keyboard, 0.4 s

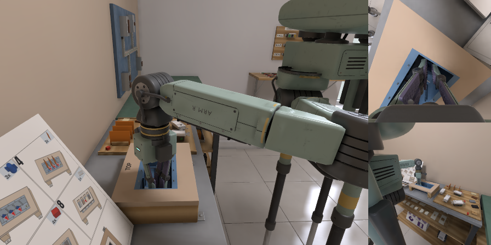R -60 360 470, 0 100 0, -81 0 -59, 9. Base. Camera 405, 1 37 93, 100 -2 0

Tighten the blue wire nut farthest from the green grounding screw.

> e20 x1
